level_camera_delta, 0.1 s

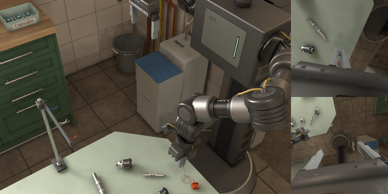R -3 640 995, 0 100 0, -58 0 81, 110. L 134 1039 708, -5 100 -2, 79 5 61, 9. Camera 1098, 0 70 71, 100 0 0

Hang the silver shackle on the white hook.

R500500500 L507462490498494512497
